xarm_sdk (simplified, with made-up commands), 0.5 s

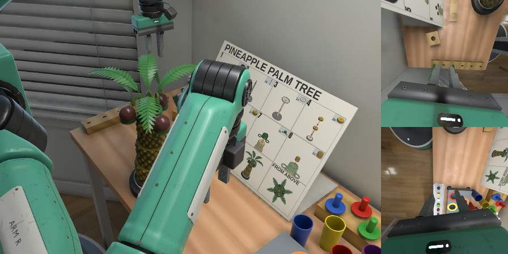R 327 -522 242, 0 0 -100, 98 17 0, 51. L 569 -13 232, -1 -5 -100, -98 19 0, 22. Camera -1 -835 727, 52 60 -61, 76 -65 0
right.set_servo_cartesian([327.1, -521.7, 242.2, -179.9, -0.1, 100.1])
right.set_gripper_position(397)
left.set_servo_cartesian([569.1, -12.7, 232.0, 179.9, -3.2, -101.1])
left.set_gripper_position(170)

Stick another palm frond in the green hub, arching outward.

right.set_servo_cartesian([327.4, -521.7, 241.9, -179.9, 0.0, 100.1])
left.set_servo_cartesian([613.8, 40.0, 140.5, 180.1, -3.9, -94.8])
